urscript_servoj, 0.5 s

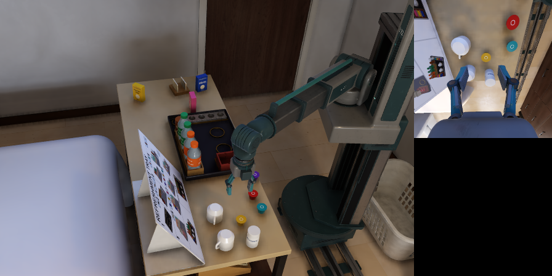R joints -49 97 150 153 0 -97 -55, 551 566 162, 0 0 -100, -97 -24 0, 62. Torso joints 602. Base. Camera 703 1532 1225, -3 -75 -66, -100 0 4
servoj([-0.8469, 1.6987, 0.150, 0.153, -0.0023, -1.7011, -0.9616])
rq_move(91)
set_torso([0.602])
set_base([0.000, 0.000, 0.0000])

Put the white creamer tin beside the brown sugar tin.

servoj([-0.9727, 1.6253, 0.172, 0.175, 0.0024, -1.6247, -0.8363])
